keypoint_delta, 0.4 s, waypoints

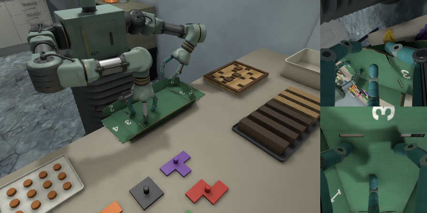R -70 527 633, 0 100 1, -20 -1 98, 76, tips 0 -47 147, 39 22 147, -39 23 147. L 38 487 868, -55 79 -27, 57 59 57, 43, tips 0 29 147, 26 -15 146, -26 -15 146. Base. Camera 1364, 0 61 79, 100 1 0

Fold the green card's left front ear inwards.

R499509501502499493500501503t500501500i501502501m497502501 L484496436503502504498497498t500501500i500500500m500500500 B500500500
